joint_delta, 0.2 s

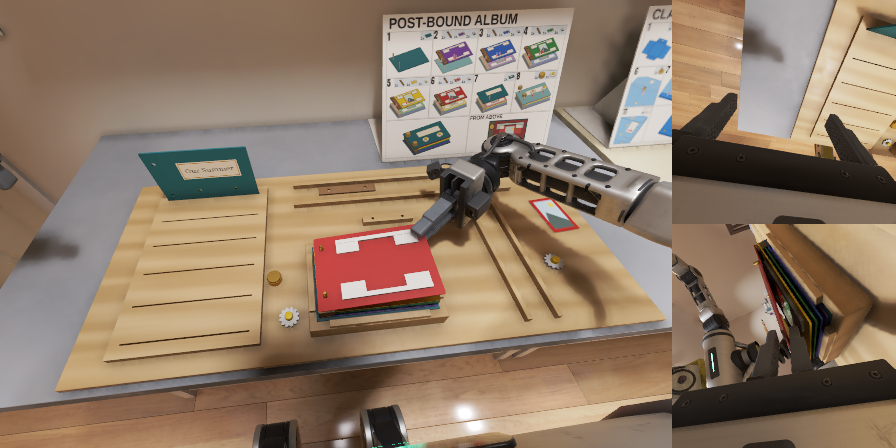R joints 53 49 -71 73 -36 96 -10, 369 -177 93, -53 81 -24, 1 -28 -96, 14. L joints 106 72 -97 89 -85 99 16, 434 435 215, 0 0 -100, -1 -100 0, 110. Torso joints 397. Base. Head -7 52. Camera 115 -9 463, 61 -8 -79, -12 -99 0

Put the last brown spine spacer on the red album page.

R511514495503484506514500 B500500500
